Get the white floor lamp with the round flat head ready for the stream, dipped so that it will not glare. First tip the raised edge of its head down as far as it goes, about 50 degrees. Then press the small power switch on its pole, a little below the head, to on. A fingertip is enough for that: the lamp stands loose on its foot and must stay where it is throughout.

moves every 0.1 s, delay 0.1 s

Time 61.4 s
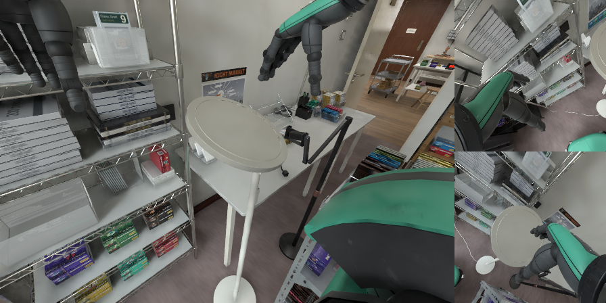C534 R529525343500600500434500575096t515488623i521606624m504606625r487607622l472604602e606526294 L449524311500600499565500424096t515512623i521394624m504394625r487393622l472396602e415494226

hold
Rt507504501i500503499m500501500
Rt537527501i501509496m500509499r500504499
Rt558557487i503525486m500522495r499513495l497504497
Rt551582467i505531479m500539482r497528485l494509493
Rt512589453i505530475m500536479r495531480l490516486
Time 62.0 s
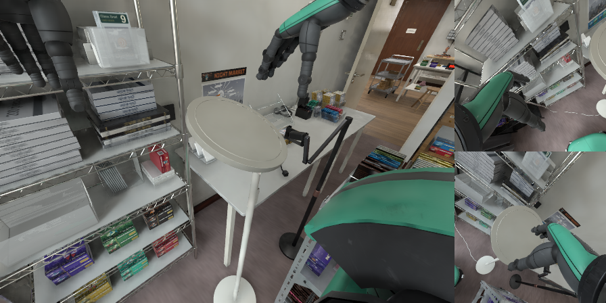C534 R529525343500600500434500575090t550511624i522614621m504616624r487611620l471605602e606526294 L449524311500600499565500424096t515512623i521394624m504394625r487393622l472396602e415494226

Rt487564462l491516485
Ri501504496m501507493r498509492l494508492
Rt487509496i499498502m501499501r500503497l497503497
Rt495494506i493475519m500472518r500490508l499499500
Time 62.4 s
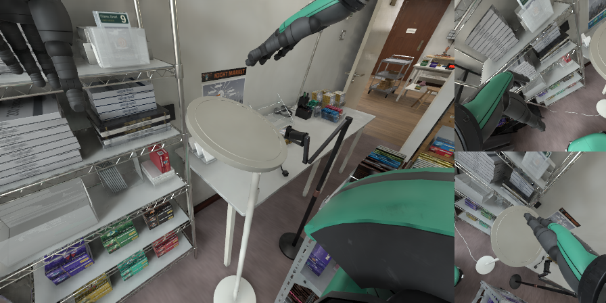C534 R529525343500600500434500575032t564599576i527641600m504651604r483642601l462619591e606526294 L449524311500600499565500424096t515512623i521394624m504394625r487393622l472396602e415494226

Rt492479512i490441528m499427517r502451520l502477512
Rt483465511i492420521m501401482r506410500l510437506
Rt471456501i497434507m502423454r507413462l515425477
Rt472464494i500464498m503464454r505447447l512447456
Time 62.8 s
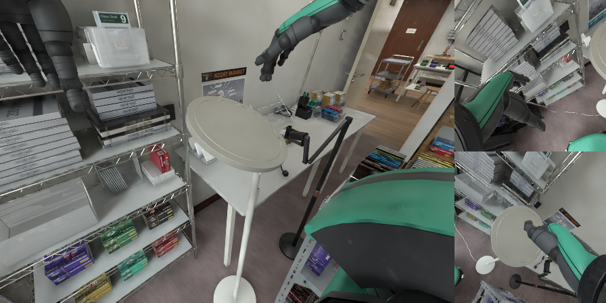C534 R529525343500600500434500575000t551583588i516589628m503579621r486593620l465592605e606526294 L449524311500600499565500424096t515512623i521394624m504394625r487393622l472396602e415494226

Rt480476493r502485463
Rt491490496l503498484
Rt496497497i500497499m500500498r500500496l501500495
R498504506500501501500t498498499i501495498
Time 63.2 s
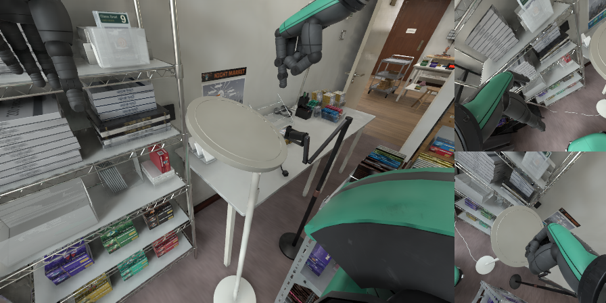C534 R529525343500600500434500575000t523547582i516553626m506543575r490540568l477538562e606526294 L449524311500600499565500424096t515512623i521394624m504394625r487393622l472396602e415494226

R494510517500502504500t498498499
R490517529501503506500i500497499
R487523537501504508500i500499500
R484526542501505509500
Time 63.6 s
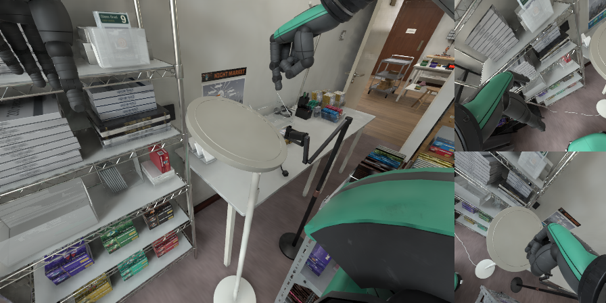C534 R526529349495600500436497576000t521545580i517548624m506544574r490540566l478539560e606527294 L449524311500600499565500424096t515512623i521394624m504394625r487393622l472396602e415494226

R482527543501505509500
R481526543501505508500
R480526542501505508500
R478525542502506508500
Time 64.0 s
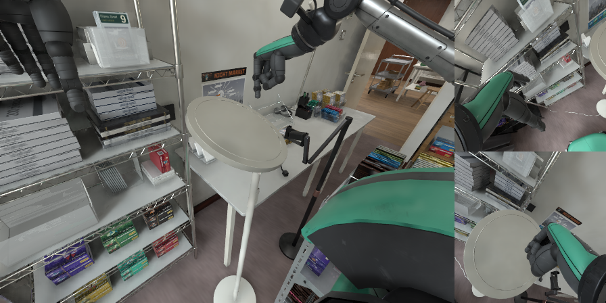C534 R518541368482598501442489581000t521544580i517548624m506544574r490540566l478539560e602529302 L449524311500600499565500424096t515512623i521394624m504394625r487393622l472396602e415494226

R477524542502506508500
R478521537501506507500
R482517530501505505500
R488510519501503503500
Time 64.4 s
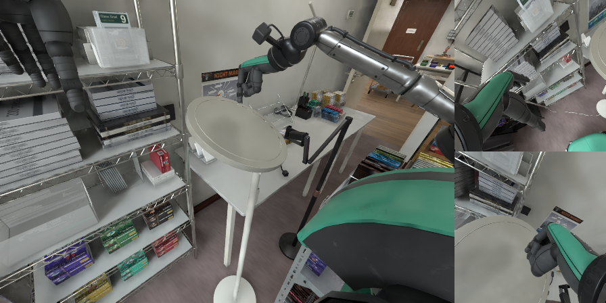C534 R509549382474596503449483584000t521544580i517548624m506544574r490540566l478539560e597533309 L449524311500600499565500424096t515512623i521394624m504394625r487393622l472396602e415494226

R495504508 L500499499
hold
hold
hold
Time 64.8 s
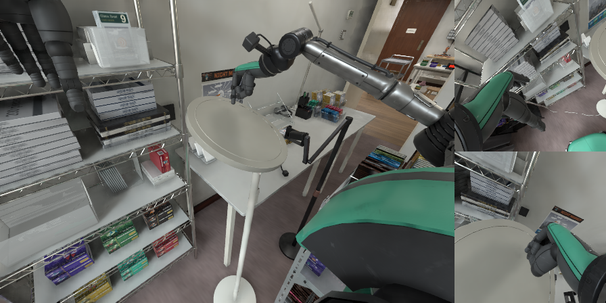C534 R506552387471596504452481586000t521544580i517548624m506544574r490540566l478539560e595535312 L449524311500600499565500424096t515512623i521394624m504394625r487393622l472396602e415494226

hold
R497507500
R494514500
R492516502500501500500
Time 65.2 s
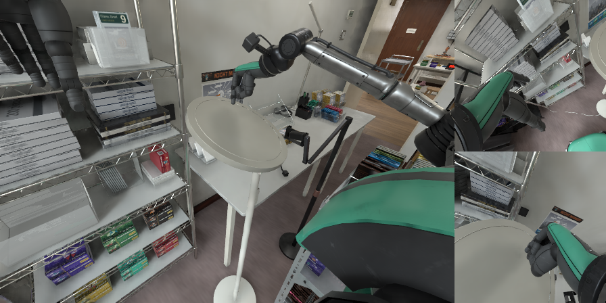C534 R506553387471596505452481586000t521544580i517548624m506544574r490540566l478539560e595535312 L449524311500600499565500424096t515512623i521394624m504394625r487393622l472396602e415494226

R492514504
R492516507499502500500
R491520509498504499500i500501500
R490528510497505499500i500501501
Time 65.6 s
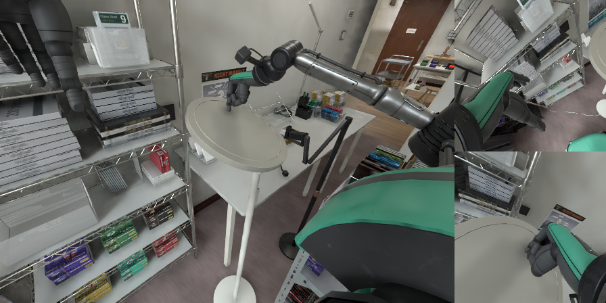C534 R502560390471596505454482587000t521544580i517547624m506544574r490540566l478539560e592538315 L449524311500600499565500424096t515512623i521394624m504394625r487393622l472396602e415494226

R489533510497505499500
R490537509497506498500i499503501
R492539508497506498500i500501501
R495540505496506498500
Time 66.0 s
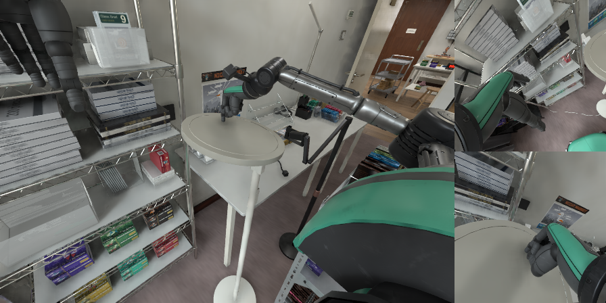C534 R498573393473596502460487591000t521544580i517548624m506544574r490540566l478539560e588543319 L449524311500600499565500424096t515512623i521394624m504394625r487393622l472396602e415494226

R497538503497506499500
R499535501497506499500i500499500
R501531499498505499500
R502526498498504499500
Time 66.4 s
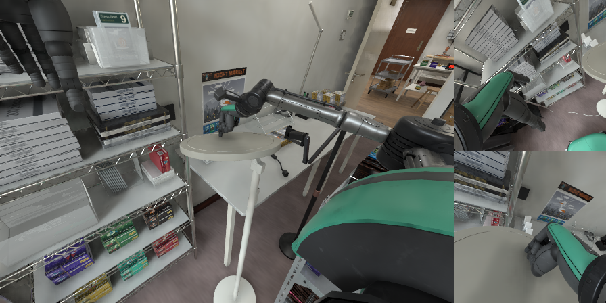C534 R497586394475597500467491594000t521544580i518548625m506544574r490540566l478539560e586545320 L449524311500600499565500424096t515512623i521394624m504394625r487393622l472396602e415494226

R502521498498503499500
R502516498
R502512498
R502506499500501500500
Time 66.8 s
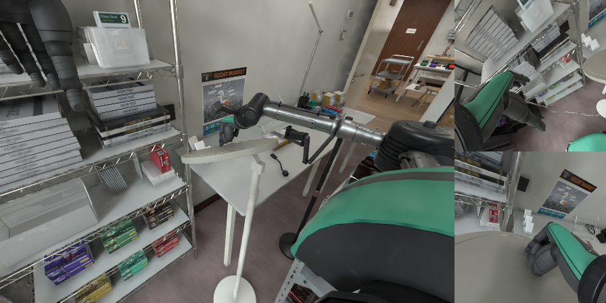C534 R498595394476597498471494596000t521544580i517548625m506544574r490540566l478539560e586547320 L449524311500600499565500424096t515512623i521394624m504394625r487393622l472396602e415494226

R501504499i500499499
hold
Ri500497499
R501503500i500497499
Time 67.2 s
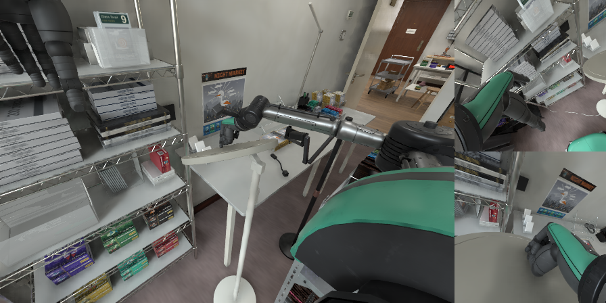C534 R498596394475597499472494596000t521544580i517549625m506544574r490540566l478539560e586547320 L449524311500600499565500424096t515512623i521394624m504394625r487393622l472396602e415494226

R498497502
R498489504499501500500i500497499
R511475506499505502500
R528465505499511503500
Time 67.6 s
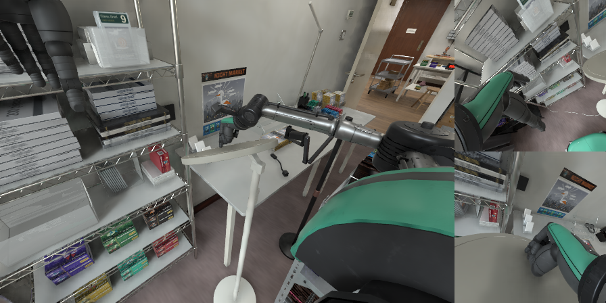C534 R498594394475597499472494596000t521544580i517547624m506544574r490540566l478539560e585547320 L449524311500600499565500424096t515512623i521394624m504394625r487393622l472396602e415494226

R539460501499515504500i500501501
R541462496499516505500
R541464491499516506500
R541468486499516505500e525472469
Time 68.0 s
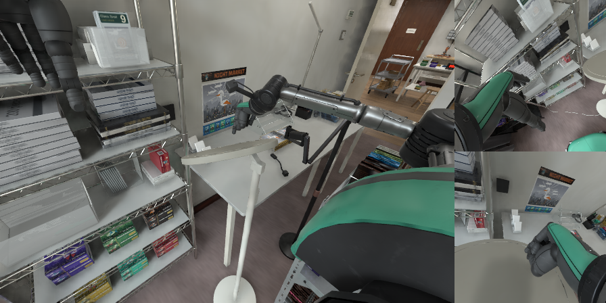C534 R511580395470595502491495599000t521544580i517547624m506544574r490540566l478539560e593538314 L449524311500600499565500424096t515512623i521394624m504394625r487393622l472396602e415494226

R542472480499517505500
R543476475500517505500
R543481471500517505500
R542486468500517506500
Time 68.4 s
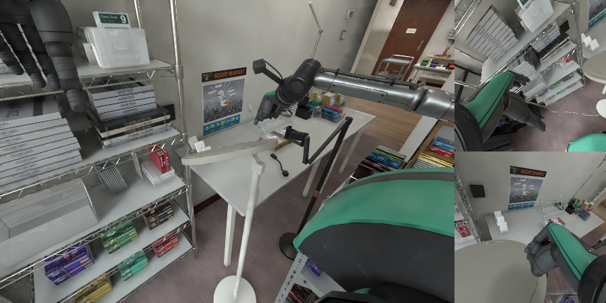C534 R528568388464593510515495599000t521544580i518546624m506544574r490540566l478539560e604526299 L449524311500600499565499424096t515512623i521394624m504394625r487393622l472396602e415494226

R542493469501518506500
R540501471503518506500
R537515476504517506500
R531528483505515507500e506503467
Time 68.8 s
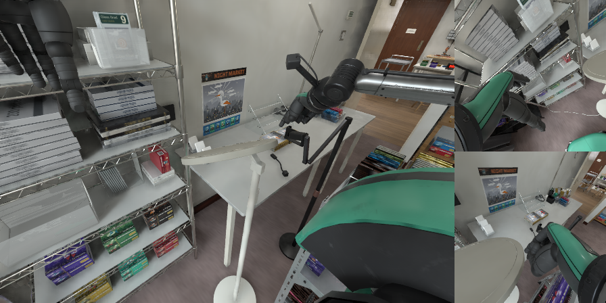C534 R545565377461589522540495592000t521544580i518546624m506544574r490540566l478539560e610517278 L449524311500600499565500424096t515512623i521394624m504394625r487393622l472396602e415494226

R520541492506512506500e506514485
R508550499507509506500
R496554501508505505500
R488553498507502504500
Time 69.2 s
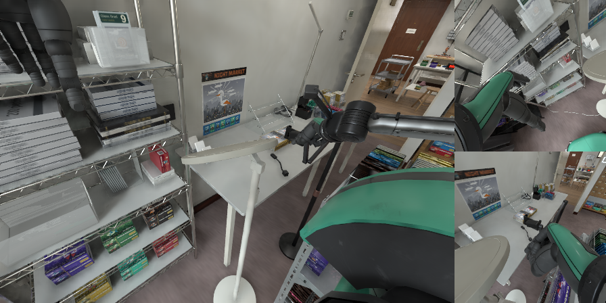C534 R554579373457583537556492582000t521544580i518546624m506544574r490540566l478539560e612521270 L449524311500600499565500424096t515512623i521394624m504394625r487393622l472396602e415494226

R481551493506500503500
R478549488506499503500
R476546483506498503500
R477542481505498502500
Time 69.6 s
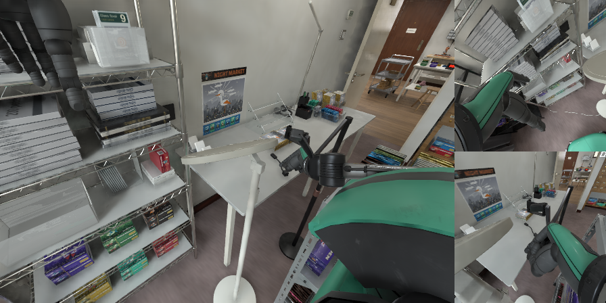C534 R547601371453576544557488581000t521544580i518546624m506544574r490540566l478539560e613533277 L449524311500600499565500424096t515512623i521394624m504394625r487393622l472396602e415494226

R480535482503498502500
R485526485502498501500
R492514491
hold
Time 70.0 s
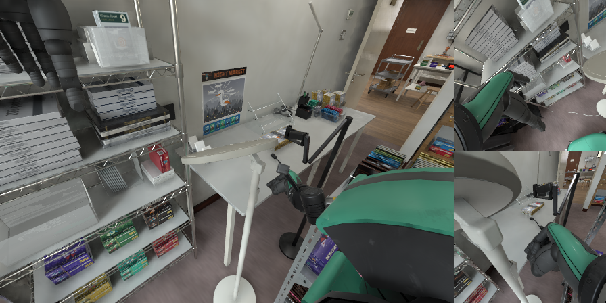C534 R539615364450573547556486582000t521544580i518546624m506544574r490540566l478539560e611539285 L449524311500600499565500424096t515512623i521394624m504394625r487393622l472396602e415494226

R500500499500500500500
hold
hold
R493504502
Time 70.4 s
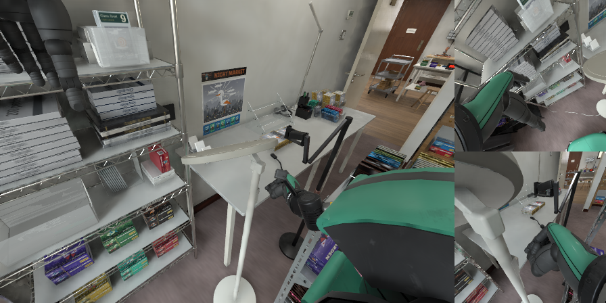C534 R538616363449572547555485582000t521544580i518546624m506544574r490540566l478539560e611539287 L449524311500600499565500424096t515512623i521394624m504394625r487393622l472396602e415494226

R487507503
R485506502
R488502499
R491498496
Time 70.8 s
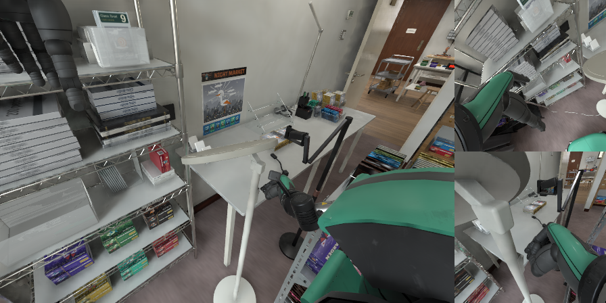C534 R534618363449572547555485582000t521544580i518546624m506544574r490540566l478539560e609541292 L449524311500600499565500424096t515512623i521394624m504394625r487393622l472396602e415494226

R493497494
R494496494
R494496494i500501500
hold
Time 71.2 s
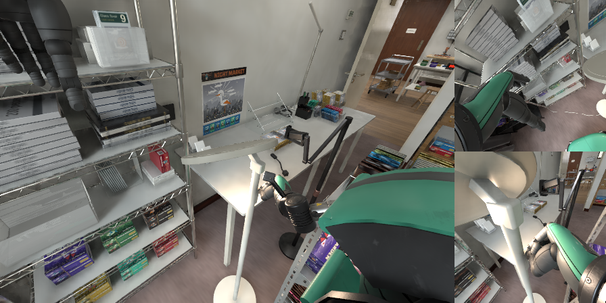C534 R531617362450572547555485582000t521544580i518547624m506544574r490540566l478539560e608541294 L449524311500600499565500424096t515512623i521394624m504394625r487393622l472396602e415494226

Ri499501500
Ri499501500
hold
R499500499
R504503500497498498500
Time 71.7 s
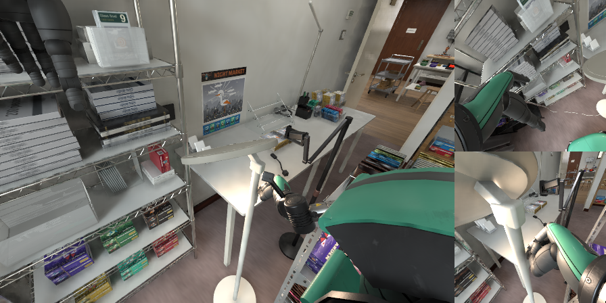C534 R531617361450572547555485582000t521544580i517549625m506544574r490540566l478539560e608541294 L449524311500600499565500424096t515512623i521394624m504394625r487393622l472396602e415494226

R509509500493497495500
R512521488490496492500
R511530475489495491500i499502501
R507535465489495491500i500502501
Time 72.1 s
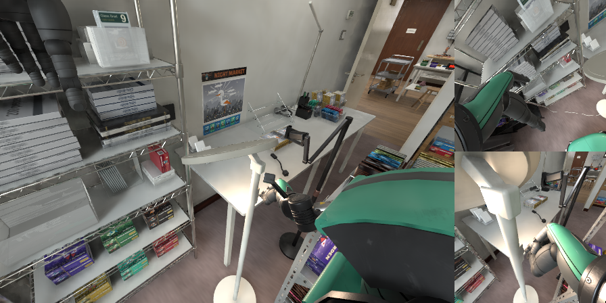C534 R535625356455582535550490586000t521544580i517547624m506544574r490540566l478539560e608540292 L449524311500600499565500424096t515512623i521394624m504394625r487393622l472396602e415494226

R503535462489495491500i500501500
R498535461489495490500
R495534462488494490500e484503526
R492532463487494490500e481507531
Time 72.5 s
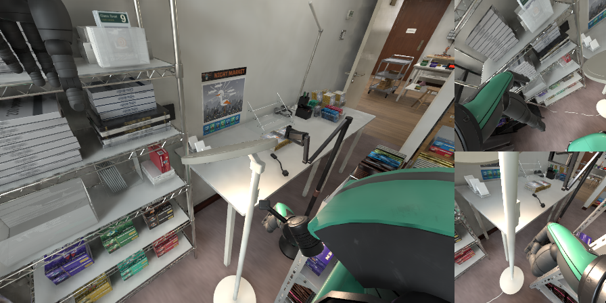C534 R535638341463590521543497590000t521544580i518546624m506544574r490540566l478539560e606540297 L449524311500600499565500424096t515512623i521394624m504394625r487393622l472396602e415494226

R491530465486494489500i500502501e478511531
R492525472488495490500
R495519479491496493500
R498510489495498496500
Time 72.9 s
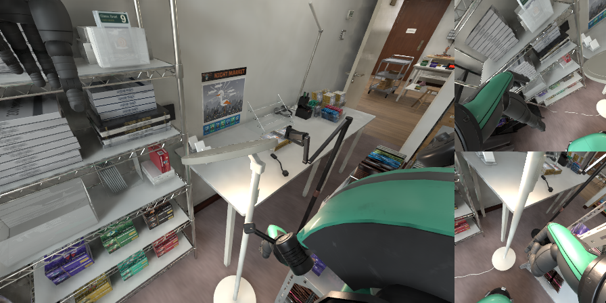C534 R533650328475597502536507593000t521544580i518547624m506544574r490540566l478539560e598544309 L449524311500600499565500424096t515512623i521394624m504394625r487393622l472396602e415494226

hold
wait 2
Ri499501500
Rt500500508i499509502m500500504r500500501
Rt498492529i499527504m499501520r500498513l501498505
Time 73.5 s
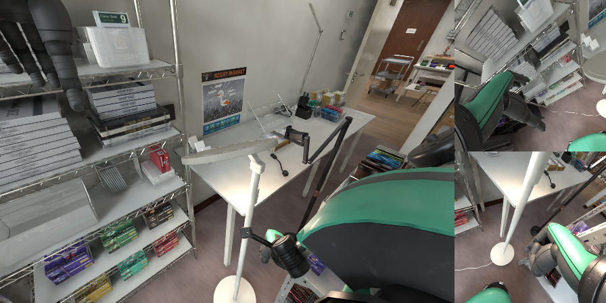C534 R533652326477597499535509593000t521544580i518548624m506544574r490540566l478539560e596545311 L449524311500600499565500424096t515512623i521394624m504394625r487393622l472396602e415494226

Rt496468543i500544503m498522542r498511539l500501527
Rt495449535i504551498m498555545r497547554l497525546
Rt496454516m499554530r496565541l493561539
Rt498470500i504522495m500538509r499550518l494563517
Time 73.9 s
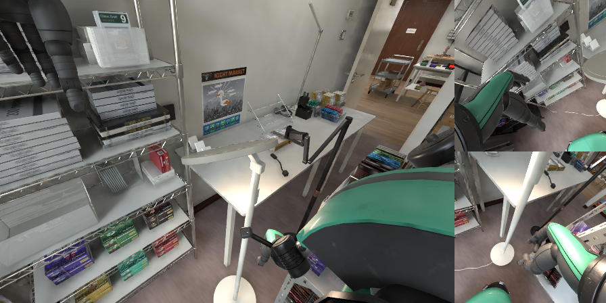C534 R533652326477597499536509593040t517518623i517584629m504563616r488549605l478539587e596545311 L449524311500600499565500424096t515512623i521394624m504394625r487393622l472396602e415494226

Rm500519500r501524500l498539498
Rr501511498l500514494
Rl500506497
hold
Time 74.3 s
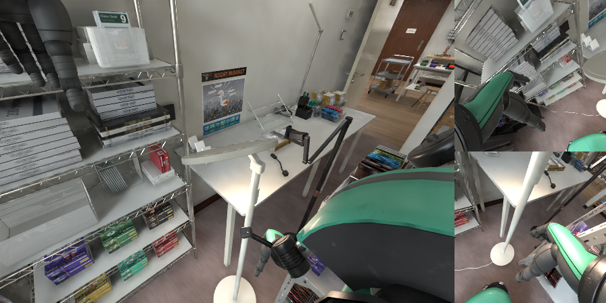C534 R533652326477597499535509593096t515489623i521601626m504605625r488602622l472600605e596545311 L449524311500600499565500424096t515512623i521394624m504394625r487393622l472396602e415494226

hold
hold
hold
hold
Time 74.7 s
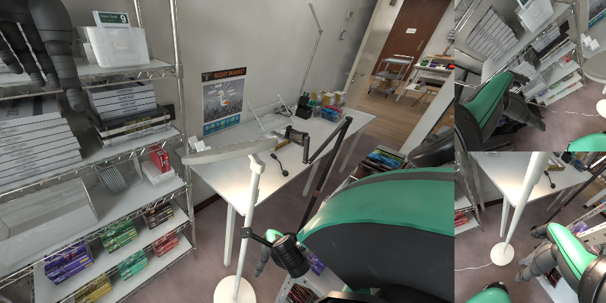C534 R533652326477597499536509593096t515488623i521601626m504606625r487607622l472604602e596545311 L449524311500600499565500424096t515512623i521394624m504394625r487393622l472396602e415494226

hold
hold
hold
hold
